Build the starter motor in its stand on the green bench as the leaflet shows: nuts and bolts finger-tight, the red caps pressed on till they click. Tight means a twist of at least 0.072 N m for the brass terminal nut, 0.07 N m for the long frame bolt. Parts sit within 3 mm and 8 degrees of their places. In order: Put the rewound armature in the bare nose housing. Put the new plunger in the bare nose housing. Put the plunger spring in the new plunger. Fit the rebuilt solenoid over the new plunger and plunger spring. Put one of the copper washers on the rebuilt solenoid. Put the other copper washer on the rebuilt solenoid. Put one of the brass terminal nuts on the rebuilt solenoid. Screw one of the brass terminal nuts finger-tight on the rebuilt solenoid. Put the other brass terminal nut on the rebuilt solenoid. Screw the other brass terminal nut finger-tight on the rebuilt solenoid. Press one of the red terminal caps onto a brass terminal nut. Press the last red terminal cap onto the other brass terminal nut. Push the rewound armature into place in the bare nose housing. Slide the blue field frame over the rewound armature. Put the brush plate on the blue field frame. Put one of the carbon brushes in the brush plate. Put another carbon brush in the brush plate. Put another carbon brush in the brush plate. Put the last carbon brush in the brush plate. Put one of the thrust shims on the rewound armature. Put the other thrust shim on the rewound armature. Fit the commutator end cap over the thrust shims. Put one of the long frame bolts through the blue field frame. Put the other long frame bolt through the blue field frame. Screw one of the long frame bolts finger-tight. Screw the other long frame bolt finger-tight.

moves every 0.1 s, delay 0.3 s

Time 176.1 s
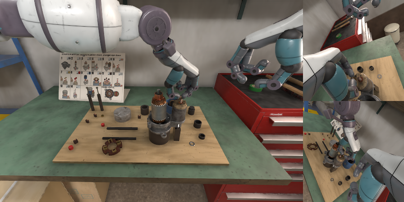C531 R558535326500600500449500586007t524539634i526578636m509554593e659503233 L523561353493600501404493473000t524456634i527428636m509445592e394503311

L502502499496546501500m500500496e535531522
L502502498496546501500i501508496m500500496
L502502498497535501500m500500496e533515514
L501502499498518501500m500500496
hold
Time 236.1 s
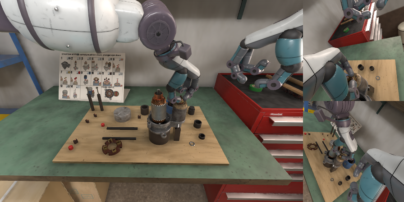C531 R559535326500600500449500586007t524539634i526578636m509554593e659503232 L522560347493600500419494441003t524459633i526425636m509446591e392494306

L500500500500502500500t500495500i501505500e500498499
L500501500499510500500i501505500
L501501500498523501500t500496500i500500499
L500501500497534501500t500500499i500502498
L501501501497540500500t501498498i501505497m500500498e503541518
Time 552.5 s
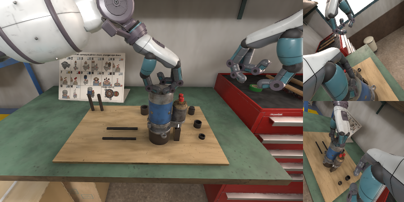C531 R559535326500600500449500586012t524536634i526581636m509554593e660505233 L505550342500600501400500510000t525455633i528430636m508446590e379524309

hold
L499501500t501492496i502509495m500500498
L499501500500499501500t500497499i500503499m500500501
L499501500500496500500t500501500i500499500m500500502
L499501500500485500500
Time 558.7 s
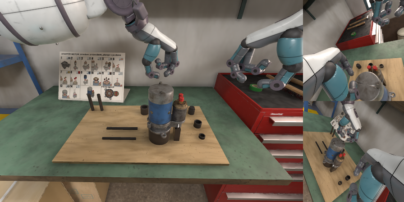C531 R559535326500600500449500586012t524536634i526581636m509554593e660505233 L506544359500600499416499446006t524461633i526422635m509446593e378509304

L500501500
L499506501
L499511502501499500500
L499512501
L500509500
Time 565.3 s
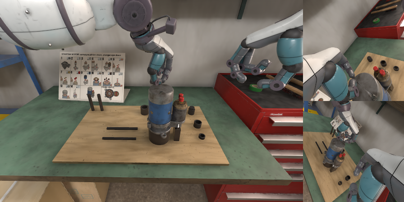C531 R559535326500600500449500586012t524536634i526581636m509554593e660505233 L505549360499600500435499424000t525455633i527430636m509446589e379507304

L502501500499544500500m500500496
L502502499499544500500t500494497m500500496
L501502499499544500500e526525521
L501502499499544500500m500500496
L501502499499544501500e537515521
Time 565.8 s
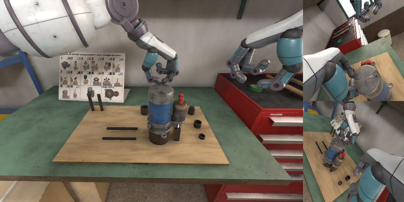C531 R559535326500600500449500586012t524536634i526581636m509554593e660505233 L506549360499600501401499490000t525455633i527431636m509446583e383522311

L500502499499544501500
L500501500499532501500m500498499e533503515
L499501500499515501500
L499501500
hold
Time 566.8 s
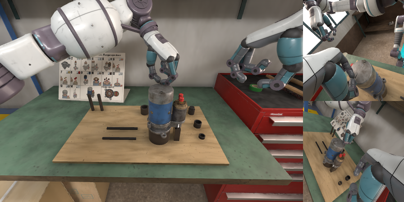C531 R559535326500600500449500586012t524536634i526581636m509554593e660505233 L507549360500600500420500560000t524455633i527431636m509444579e400529321

L499500500500463500500t500502500i500499500
L499499500501458499500t500503500i499498500e463484479
L499499500501456499500t500505500i499495500
L498499500501456498500t500503500
L499499500501457498500t500501500i499496500m500501505e477475480
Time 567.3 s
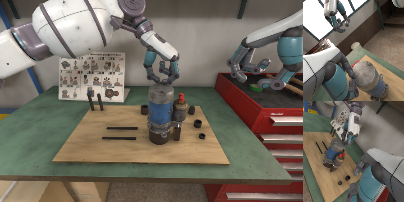C531 R559534326500600500449500586012t524536634i526581636m509554593e660505233 L506549360498600499401498516000t524457633i527429636m509444579e389525315

L499499500501457499500m500502509
L499498499501457499500m500502509
L499499498501458499500m500500507e497467487
L499499499501458499500m500499505
L499499500501457500500
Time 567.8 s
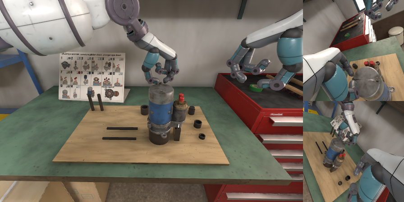C531 R559535326500600500449500586012t524536634i526581636m509554593e660505233 L505549360499600498417498444004t524460633i526424636m509446587e378512306

L500500500501456500500m500500502e523469501
L500499500501455501500
L501499499502465501500
L501499499502481501500
hold
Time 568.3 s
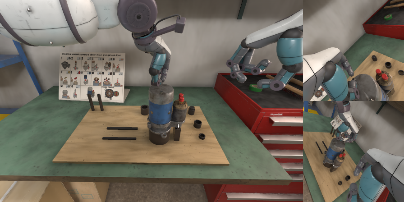C531 R559535326500600500449500586012t524536634i526581636m509554593e660505233 L505549360501600498479498402005t524460633i526423636m509446592e386497304

hold
hold
hold
hold
hold
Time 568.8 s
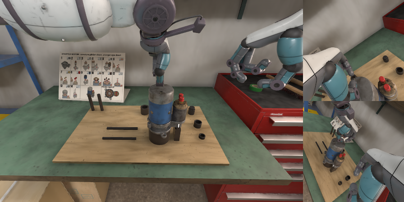C531 R559535326500600500449500586012t524536634i526581636m509554593e660505233 L505549360500600500495500400005t524460633i526423636m509446592e390494305

hold
hold
L500500500500501500500t500497500i501504499
L501500500500503500500t500495500i501506499
L501500501500507500500i501505500e495501498
L500500501500511500500t500497500i500505500
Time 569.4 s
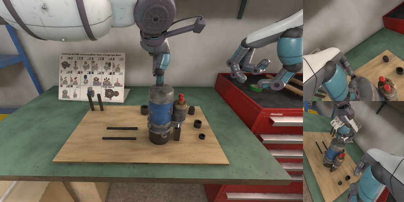C531 R559535326500600500449500586012t524536634i526581636m509554593e660505233 L505549360500600500495500400004t524459633i526424636m509446592e390494305

L499500501500518500500t500502500i500504500
L499501500499525500500i500505500
L500501501499534500500t500499499i500501499e479523497
L501501500499540500500t500496499i500502498m500500498
L501501500500543499500m500500496
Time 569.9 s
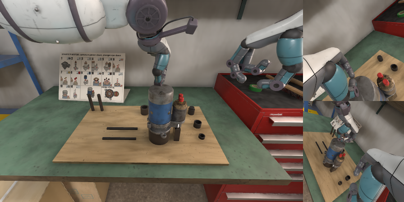C531 R559535326500600500449500586012t524536634i526581636m509554593e660505233 L505549360499600500470500405000t524457633i527431636m509446592e385498304

L501501500500542499500t501496499i501504499e488531504
L501501500499542499500t501496498i501505498m500500496
L502501500499542499500t501495498m500500496
L502502500499543500500t500494498i501507497m500500496e512530516
L502502500499544500500t500494497m500500496
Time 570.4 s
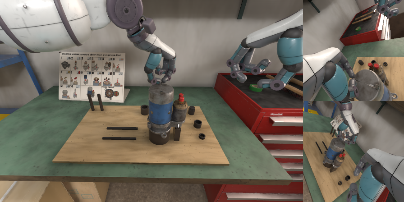C531 R559535326500600500449500586012t524536634i526581636m509554593e660505233 L506549360499600500414499448000t524455633i527431636m509446588e379512306

L502502500499544500500t500493497i501508496m500500496
L501502500498544500500t501493497m500500496e533519522
L501502500499544501500
L501502500499543501500m500499498
L500502500499531501500e532506515
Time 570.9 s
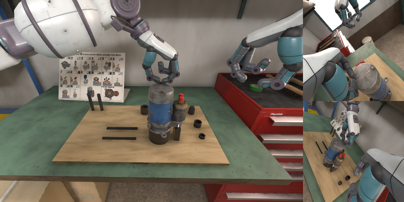C531 R559535326500600500449500586012t524536634i526581636m509554593e660505233 L506549360500600501402500522000t524456633i527431636m509445581e389525315

hold
hold
hold
L499502501500498501500t500494497i501506497m500500499
L500502501500493501500t500497499i500503499
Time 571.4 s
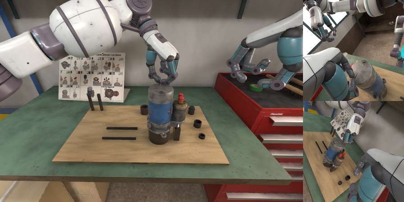C531 R559534326500600500449500586012t524536634i526581636m509554593e660505233 L507549360500600500420500561000t524456634i527431636m509444580e400528320

L499502501500481500500t500501500i500499500m500500501
L499502501500469500500m500500501e472493487
L499501501500461500500t500501500
L499500500500457499500t500502500i500499500e463483478
L499500499501456499500t500503500i499497500
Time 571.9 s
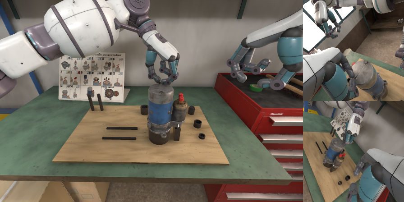C531 R559535326500600500449500586012t524536634i526581636m509554593e660505233 L507549360499600500408499540000t524456633i527430635m509445580e394527318

L499499499501456499500t500505500i499495500
L499499499501457499500t500503500i499495500m500501506e477473479
L499499499501457498500t500501500m500500507
L499498499501458499500t500499500i500499500m500500507e492467484
L499499499501458499500m500500507
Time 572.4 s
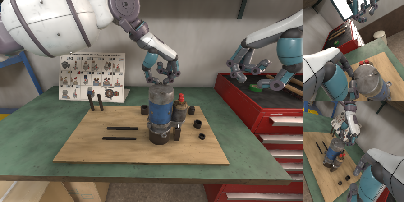C531 R559535326500600500449500586012t524536634i526581636m509554593e660505233 L506550360498600499406498466005t524461634i527425636m509445581e380516308

L499499499501457500500m500501506e510466493
L500499499501456500500
L500499499501456500500e524466500
L500500499501456500500e528480508
L500499499502469501500e523494511
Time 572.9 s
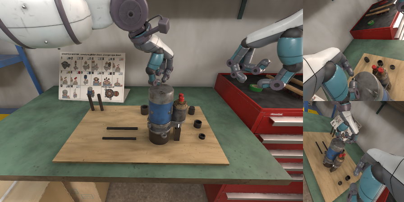C531 R559535326500600500449500586012t524536634i526581636m509554593e660505233 L505549360500600498454498411004t524460634i527424636m509446592e382500303

hold
L499500501501496501500
L499500500
hold
Lt500499500i500501500
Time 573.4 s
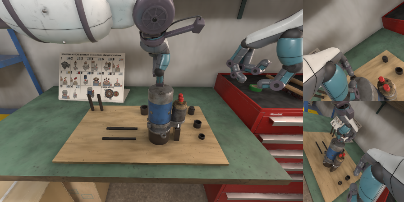C531 R559535326500600500449500586012t524536634i526581636m509554593e660505233 L505550360500600500495500400004t524460634i527424636m509446592e389496306

L501500500500501501500t500495500i501505500
L500500500500503500500
L499500500500506500500t500496500i501505500
L499500501500510500500t500496500i500505500
L500500501500517500500t500501500i500505500
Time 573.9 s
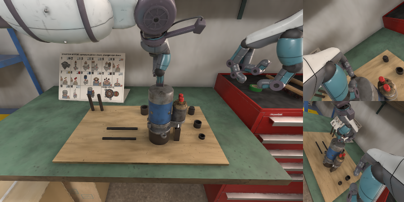C531 R559535326500600500449500586012t524536634i526581636m509554593e660505233 L505549360500600500494500400000t524456634i527428636m509446592e390496306

L500501501499524500500t500500499i500501499
L500502501499532500500t501497497i501503497m500500498e479521496
L501501500500539500500t501494497i501505496m500501496
L501500500500543499500i501506497
L501500500499544499500t500493497m500500496e489532504
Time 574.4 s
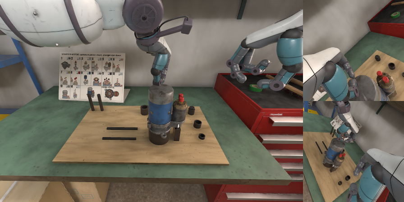C531 R559535326500600500449500586012t524536634i526581636m509554593e660505233 L505550360499600499460499408000t524456633i527431636m509446592e383503305

L502501500499544499500i501507496m500500496
L502501500499544499500m500500496e504529511
L502501500499544499500i502508496m500500496
L502502500499544500500m500500496
L501502500499544500500e527522521
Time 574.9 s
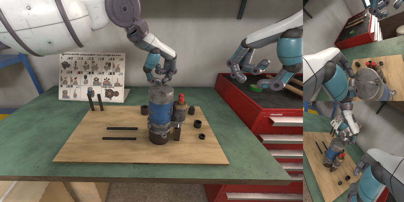C531 R559535326500600500449500586012t524536634i526581636m509554593e660505233 L506549360499600500408499461000t524455633i527431636m509446585e379517308

L501502499499544501500m500499497
L501502499499544501500
L501502499499543501500e542511521
L500502499499530501500m500499498
L500502500499514501500
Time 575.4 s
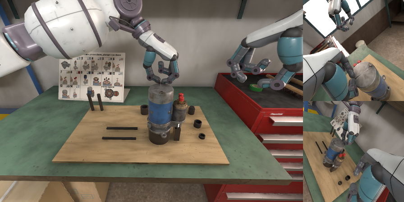C531 R559534326500600500449500586012t524536634i526581636m509554593e660505233 L506549360500600501407500537000t524455633i528431636m509446580e392528317

hold
hold
L499502500500497502500t501494498i501506497
L499502500500493501500t500498499i500503499
L499502500500481501500t500501500i499500500
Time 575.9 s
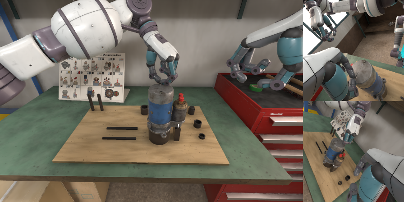C531 R559535326500600500449500586012t524536634i526581636m509554593e660505233 L507549360501600500421501561000t524455633i528431636m509445578e401530321

L499501500500469500500i500499500e470493486
L499501500500461500500t500501500
L498500500500457499500t500501500i500498500e462484478
L499500500500455499500t501503500i500497500
L499499499501455499500t501505500i500494500
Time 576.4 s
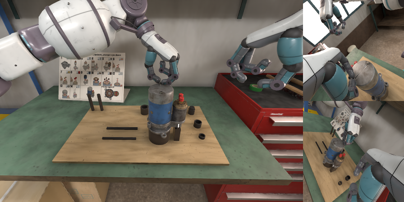C531 R559535326500600500449500586012t524536634i526581636m509554593e660505233 L507549360499600500404499527000t524456633i528430636m509445578e391527316

L499500499501456499500t500504500m500500501e478473480
L499499499501456499500t500501500i499497500m500501507
L498499499501456499500m500502509e493466485
L499499499501457499500m500502509
L499499500501457500500i499500500m500500507
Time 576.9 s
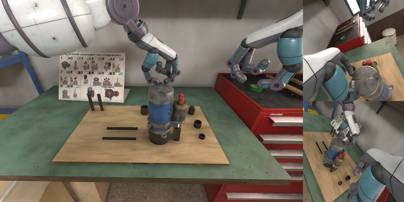C531 R559535326500600500449500586012t524536634i526581636m509554593e660505233 L506550360499600499412498452005t524460633i528424636m509445580e379515307

L500500499501456500500m499499505e519468499
L500499499501455500500
L500499499502457500500m500499502e531469504
L500499500502471501500
L500500500501487501500m500500501
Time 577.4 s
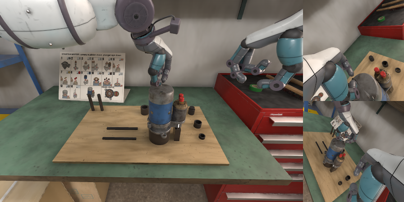C531 R559535326500600500449500586012t524536634i526581636m509554593e660505233 L505550360500600498469498405004t524460633i526424636m508446592e384500304

hold
L499500500
hold
hold
L501500500500501501500t500497500i501503500
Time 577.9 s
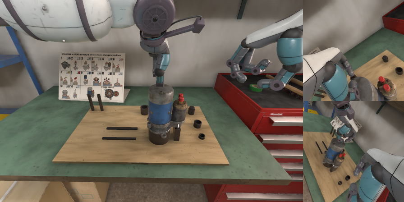C531 R559535326500600500449500586012t524536634i526581636m509554593e660505233 L505549360500600500495500400004t524460633i526424636m508446593e390495305

L500500500500503501500t500495500i501505500
L500500501500507500500i501505500
L499500501500511499500t499497500i500505500
L499500500500518500500t500502500i500505500e485510496
L500500500500525500500i500505500
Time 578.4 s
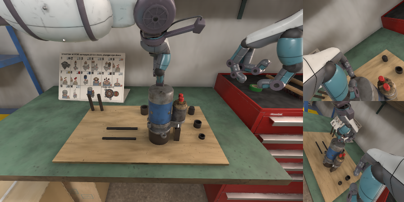C531 R559535326500600500449500586012t524536634i526581636m509554593e660505233 L505549360499600500490500400000t524456633i527428636m508446593e389495305

L501500501500534500500t500499499i500502498m500500499
L501502501499540499500t501496499i501503498m500500497e479527498
L500502500499542499500t500496499m500501496
L500501500500542499500t501495498i501504498m500500496
L501501500500542499500t500495498i501505497m500500496
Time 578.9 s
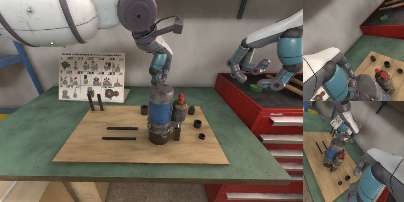C531 R559535326500600500449500586012t524536634i526581636m509554593e660505233 L505549360499600500445499417000t524456633i527431635m508446592e381504304

L501502500499542500500i501506497m500500496
L501502500499543500500t501494498m500500496e513528516
L502502500499544500500t501494497i501507496m500500496
L501502500499544500500t501493497m500500496
L501502500498544500500e533520522
